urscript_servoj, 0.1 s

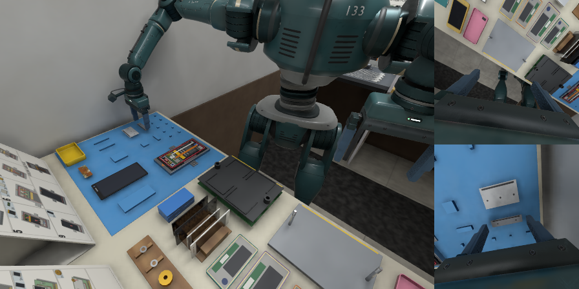R joints 78 110 -120 98 88 -49 8, 176 -592 33, 0 0 -100, -34 -94 0, 81. L joints 86 45 -76 118 -87 101 -106, 386 158 272, 0 0 -100, 0 -100 0, 110. Torso joints 458. Base. Camera 763 -2 532, -73 -29 -62, -40 92 3
servoj([1.3656, 1.9196, -2.0934, 1.7181, 1.5362, -0.8550, 0.1428]) # right
rq_move(67) # right
servoj([1.5075, 0.7832, -1.3275, 2.0666, -1.5156, 1.7663, -1.8580]) # left
rq_move(0) # left
set_torso([0.458])
set_base([0.000, 0.000, 0.0000])

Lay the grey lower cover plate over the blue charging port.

servoj([1.3641, 1.9105, -2.1048, 1.7113, 1.5373, -0.8416, 0.1453]) # right
